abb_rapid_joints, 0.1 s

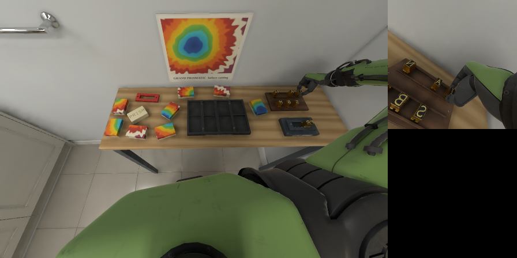R joints -56 112 61 22 119, 476 -640 39, -1 -1 -100, 99 -16 -1, 7, tips 15 30 124, 16 60 126, 6 44 64, -10 42 57. Torso joints 668. Base. Head -11 63. Camera 113 -13 544, 45 -9 -89, -19 -98 0
MoveAbsJ [-56.2,111.8,61.2,22.3,119.1], vmax, fine, tool0;
g_MoveTo 6.8;
Set_thumb [15.2,30.2,124.1];
Set_index [15.6,60.3,125.5];
Set_middle [6.3,43.8,63.8];
Set_ring [-9.8,41.6,56.7];
Set_torso [668.4];
Set_base [0.0,0.0,0.0];
Set_head [-10.9,62.8];

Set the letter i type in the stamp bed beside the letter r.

MoveAbsJ [-56.2,111.6,61.3,22.3,118.9], vmax, fine, tool0;
g_MoveTo 0.0;
Set_thumb [16.0,41.2,121.5];
Set_index [17.5,48.2,121.6];
Set_middle [6.3,44.8,62.7];
Set_ring [-9.8,42.6,55.7];
Set_torso [671.1];
